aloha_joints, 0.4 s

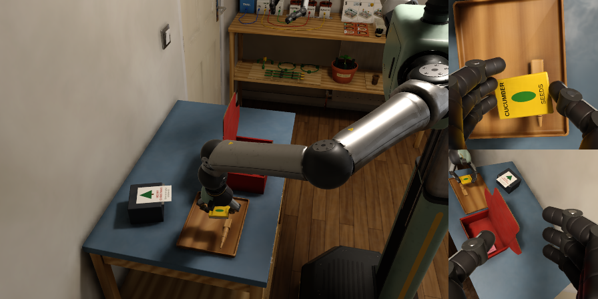R joints 146 72 -101 135 -56 16 -170, 476 -160 568, 58 55 -59, 81 -45 38, 50, tips 0 -39 145, 23 28 147, 0 28 147, -23 28 147. L joints 78 53 -96 77 -62 17 107, 576 302 107, 3 -40 -91, -99 14 -9, 53, tips 0 36 145, 23 -27 146, 0 -35 147, -23 -35 147. Torso joints 857. Base. Camera 362 1121 977, 19 -77 -61, -97 -23 -1
[1.362, 0.924, -1.676, 1.352, -1.074, 0.302, 1.861, 0.42, 0.000, 0.036, 0.145, 0.023, -0.027, 0.146, 0.000, -0.035, 0.147, -0.023, -0.035, 0.147, 2.541, 1.261, -1.771, 2.356, -0.980, 0.282, -2.970, 0.40, 0.000, -0.039, 0.145, 0.023, 0.028, 0.147, 0.000, 0.028, 0.147, -0.023, 0.028, 0.147, 0.857, 0.000, 0.000, 0.000]

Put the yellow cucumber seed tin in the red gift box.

[1.341, 0.924, -1.631, 1.641, -1.037, 0.178, 2.069, 0.30, 0.000, 0.023, 0.142, 0.023, -0.024, 0.145, 0.000, -0.026, 0.145, -0.023, -0.022, 0.145, 2.501, 1.246, -1.774, 2.316, -0.968, 0.304, -2.736, 0.29, 0.000, -0.030, 0.145, 0.023, 0.025, 0.146, 0.000, 0.025, 0.146, -0.023, 0.025, 0.146, 0.856, 0.000, 0.000, 0.000]
